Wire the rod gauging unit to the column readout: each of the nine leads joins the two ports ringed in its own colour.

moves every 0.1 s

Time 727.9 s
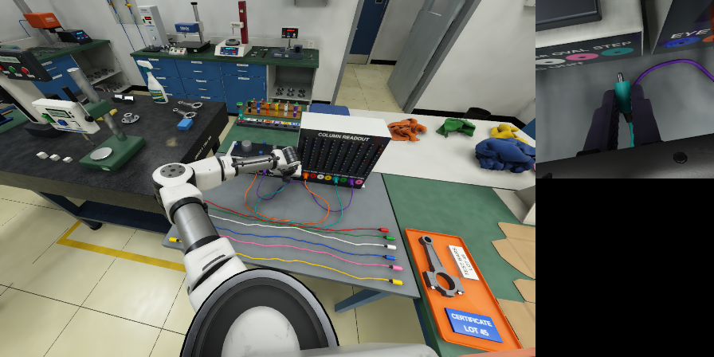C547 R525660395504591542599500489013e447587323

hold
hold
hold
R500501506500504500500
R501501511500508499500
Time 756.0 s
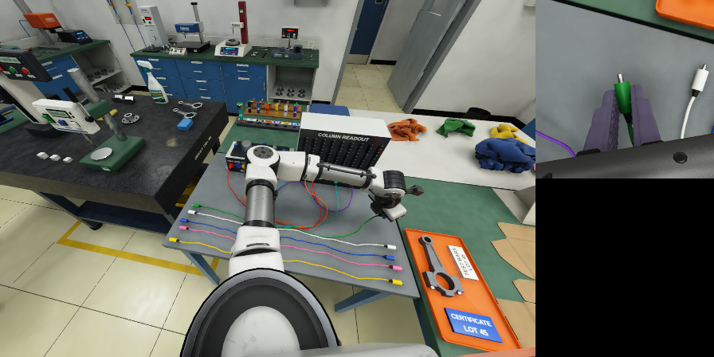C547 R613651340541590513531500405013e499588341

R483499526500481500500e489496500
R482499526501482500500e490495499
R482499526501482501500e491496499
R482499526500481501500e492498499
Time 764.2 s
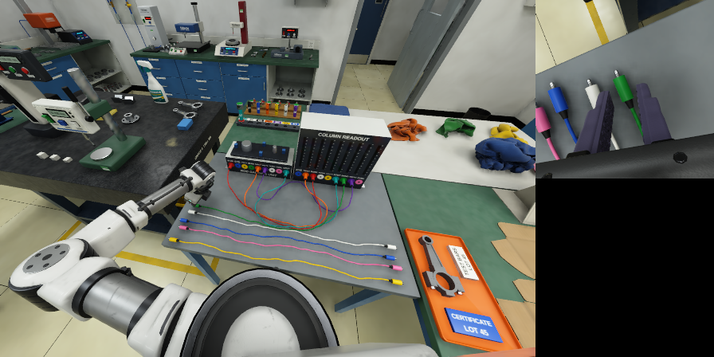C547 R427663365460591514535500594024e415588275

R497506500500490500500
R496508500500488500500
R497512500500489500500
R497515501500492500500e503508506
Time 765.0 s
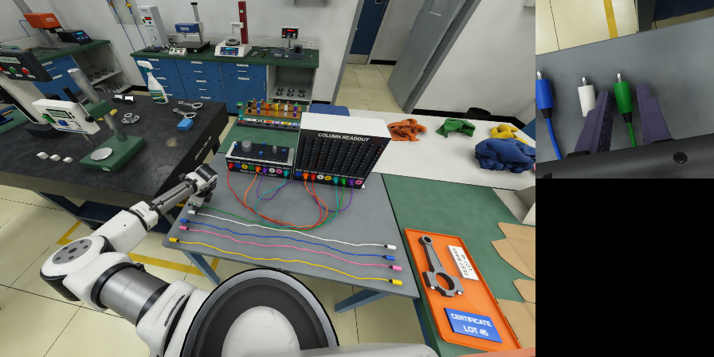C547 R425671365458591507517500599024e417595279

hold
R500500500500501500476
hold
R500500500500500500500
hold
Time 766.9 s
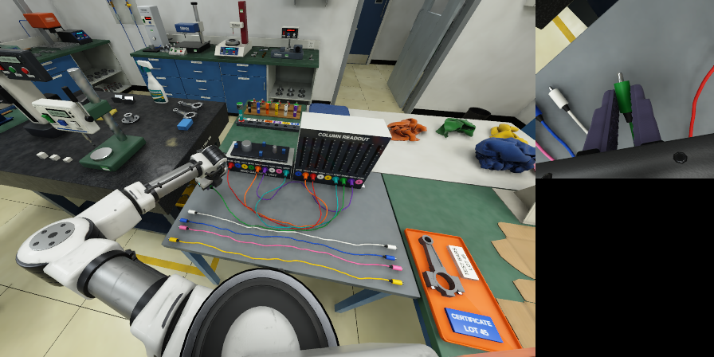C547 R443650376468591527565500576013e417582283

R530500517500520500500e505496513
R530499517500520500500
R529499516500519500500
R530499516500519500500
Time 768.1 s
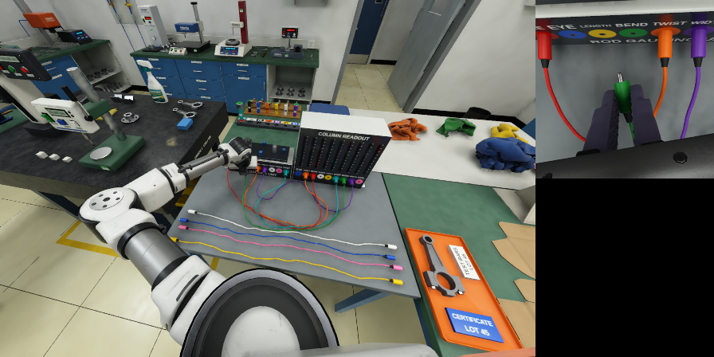C547 R479652397499591542600500502013e427585301

R508520516500510499500
R504514510500506500500
R501508505
R500502502500501500500
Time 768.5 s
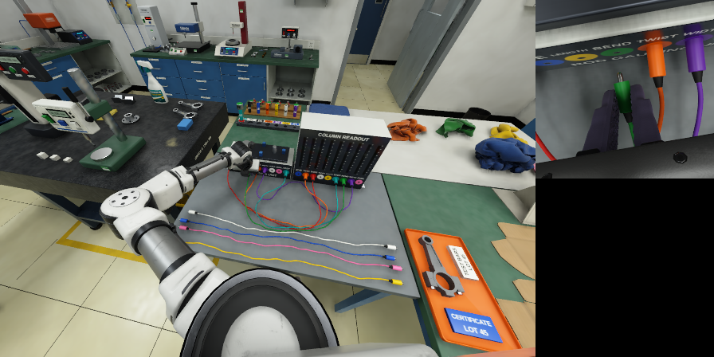C547 R482660403505591542599500489013e429589305

R500500500
hold
R500500500500501500500
R500500505500504500500
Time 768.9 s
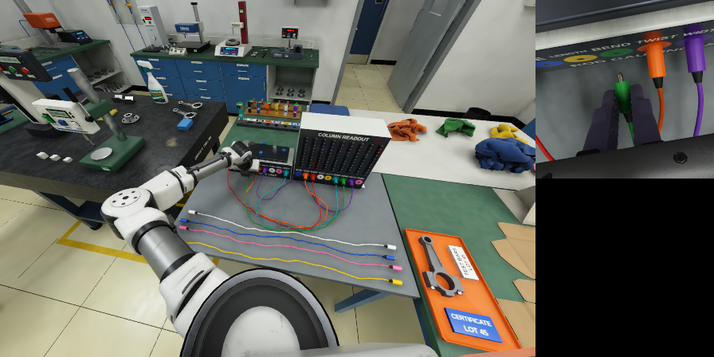C547 R482660403505591542599500488013e429589305

R500500511500507500500
R501500513500506500500
R502500512
R503500514
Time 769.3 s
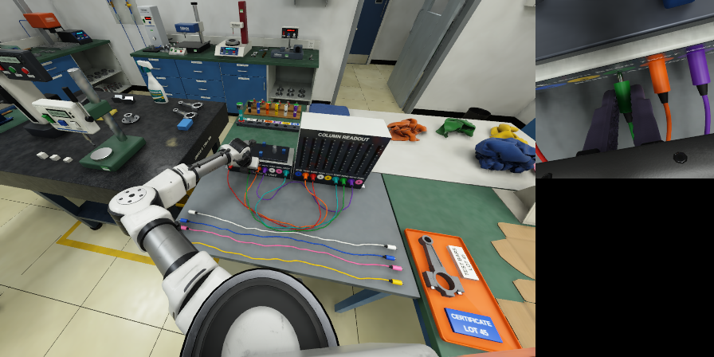C547 R483660408509591541598500480013e432590307

R503500515
R502499513
hold
R500499504502500500500e500495501
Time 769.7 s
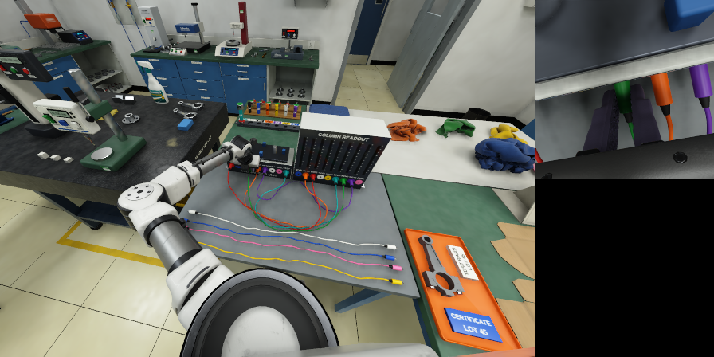C547 R484660411508592539598500480013e434590310

R499499500e497496497
R499499499
R500499499
hold
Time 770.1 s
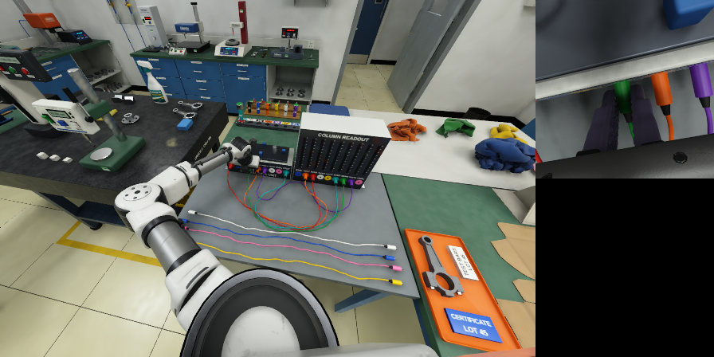C547 R483661410508591541598500480013e433590309

hold
R500499499500500500510
hold
hold
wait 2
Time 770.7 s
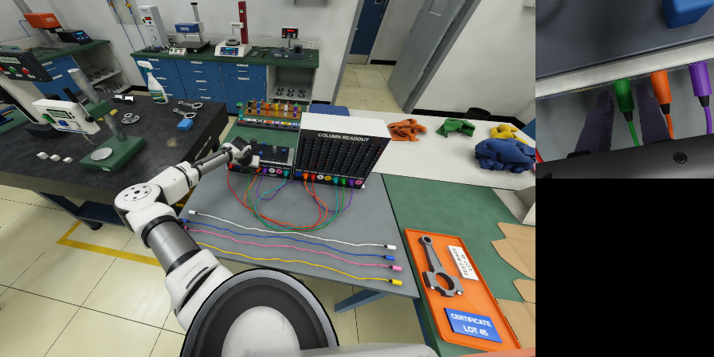C547 R483660410508591541598500480023e433590309

hold
hold
hold
R499492494500502500500
R499482487500505500500
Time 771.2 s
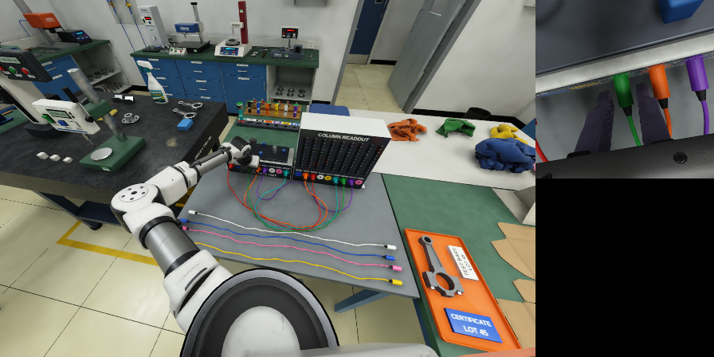C547 R483658408509591541598500478023e432589308

R504471477500509500500
R513468468500512500500e484481480
R528477465500514500500e490483487
R541489467500514500500e497491496
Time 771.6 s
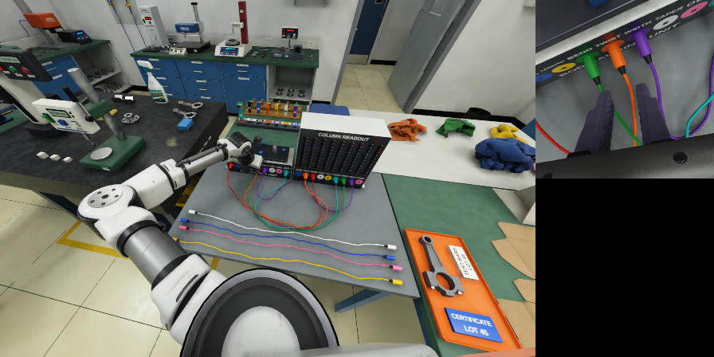C547 R491647395516591539592500461023e427582301

R548497469499514500500e502498503
R549501469499514500500e505502507
R550501470500513499500e507499510
R550502469500513499500
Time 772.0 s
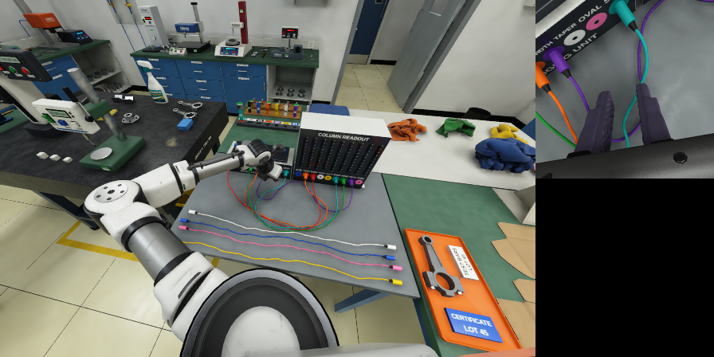C547 R512647382523591535583500444023e428581304

R550501469500513500500
R550500470500513500500
R549501470499513500500e516501519
R549501470499513500500e519500521
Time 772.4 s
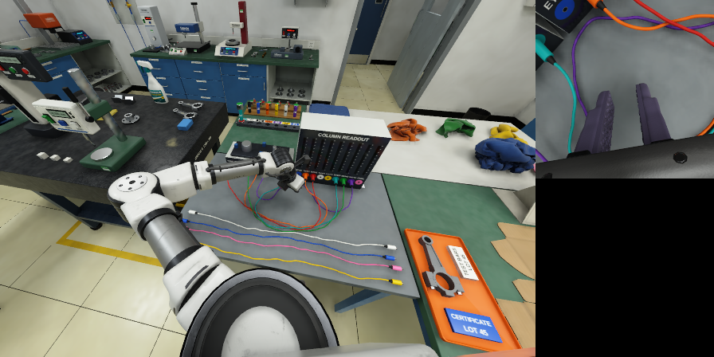C547 R533648368529591529570500429023e434583310

R549501470500513499500e522501522
R549501469500513499500e523504522
R549501469500513500500e527504524
R550501469500513500500e530503525
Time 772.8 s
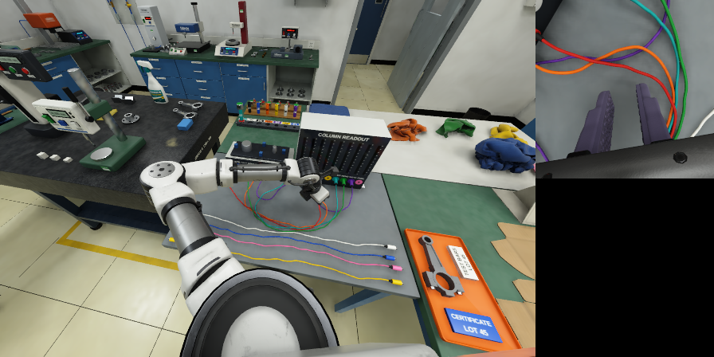C547 R555648355535591523555500417023e444583320

R549501470500513500500e535503525
R549501470500514500500e537504524
R549500469500513499500e538504522
R549500469500513499500e541503520
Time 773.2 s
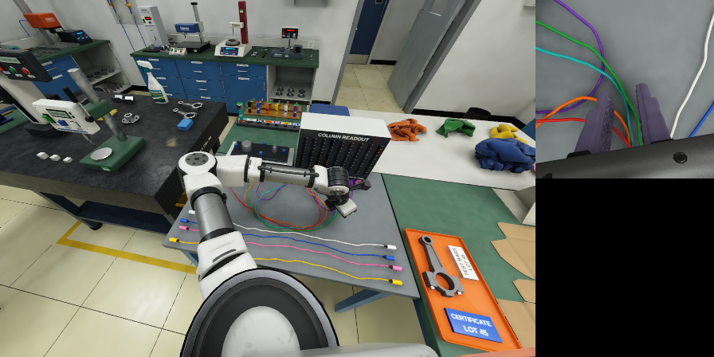C547 R573648343538591517540500408023e460585331

R548501469500513500500e545503519
R548501469500513500500e547505517
R549501470500513500500e548504514
R549501470500513500500e549503512
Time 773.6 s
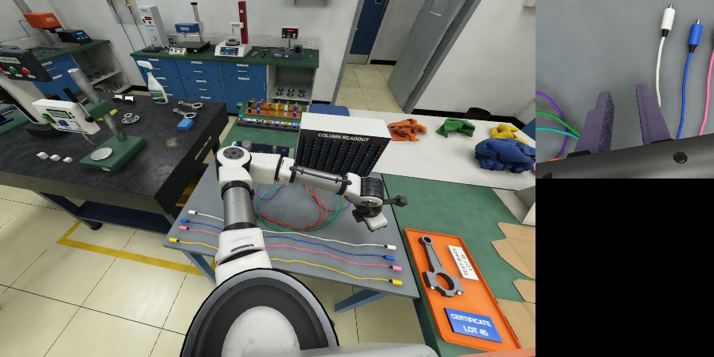C547 R597649328541591508519500402023e480587338

R548508472500514499500e549506508
R545516475500515499500e547511504
R536524483500514500500e538514501
R527528490500513500500e526517499
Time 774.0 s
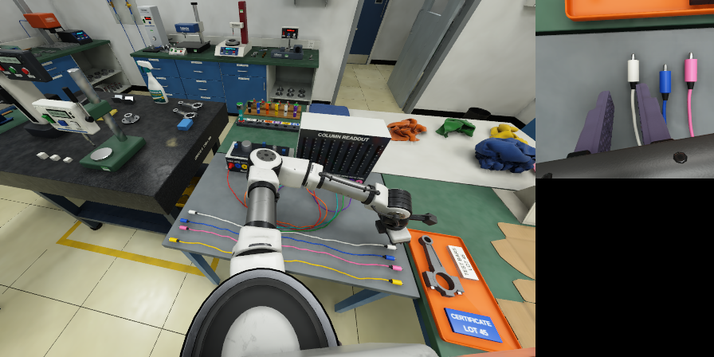C547 R614657319542591500498500400023e500590341

R517524495500510500500e517515498
R510516498500506499500e510510498
R504508500e504505499
Re501501500
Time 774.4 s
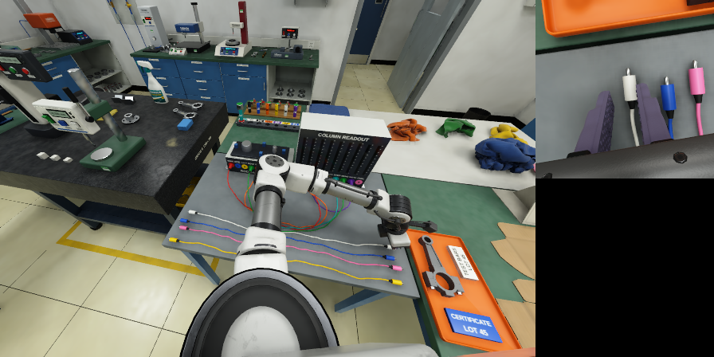C547 R618663318542591496490500400023e505595340

R500500500500500500500
hold
R500501500
R500503499500502500500
R501507498500505500500
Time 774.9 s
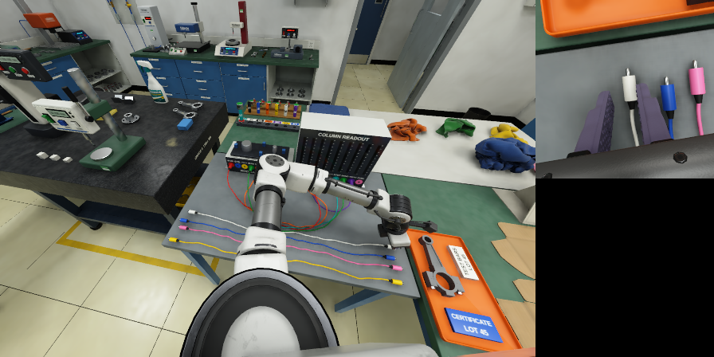C547 R618663317542591496489500401023e506594340

R503514497500507500500
R504519497499507500500
R503517498
R501512499500501500500
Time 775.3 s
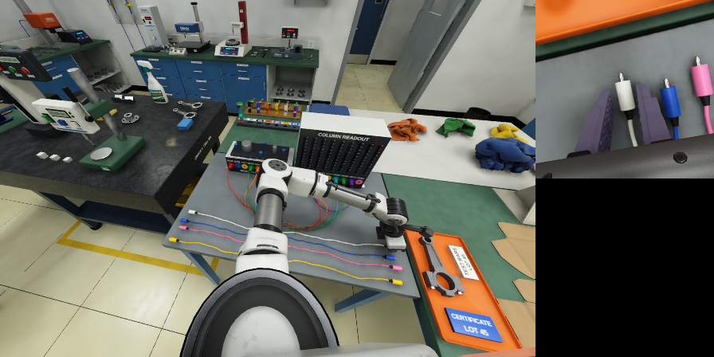C547 R619670316542591491481499402023e507599339

R500506500
hold
hold
R500500500500500500476
hold
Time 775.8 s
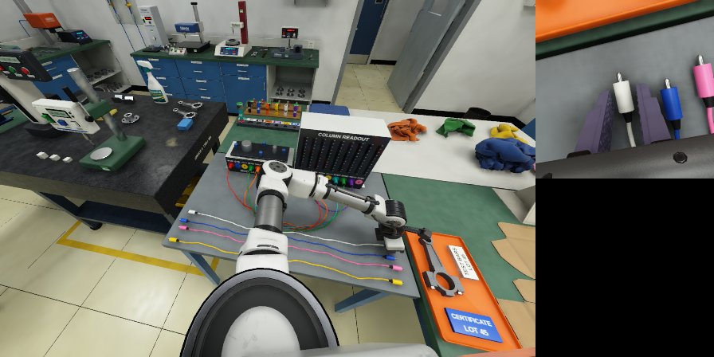C547 R619671316542591491480500402023e507599339

hold
hold
hold
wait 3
R501491504500497500500
